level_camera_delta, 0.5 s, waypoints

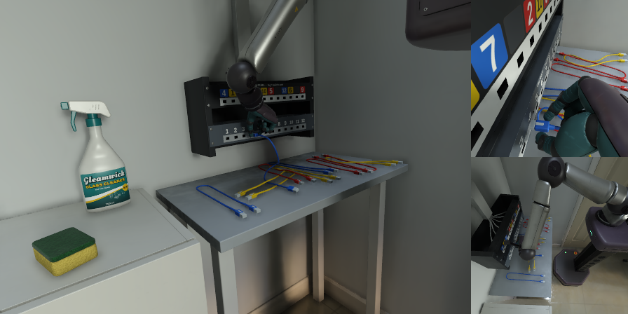R 60 94 823, -26 82 50, 88 -1 48, 8, tips 16 31 124, 16 64 126, 7 43 67, -10 41 62, -22 40 55. Base. Camera 1031, -2 20 98, 100 8 0

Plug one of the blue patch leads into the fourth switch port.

R508504488517503510501t500500500i500499500m500500505r500500504l500499504 B500501500
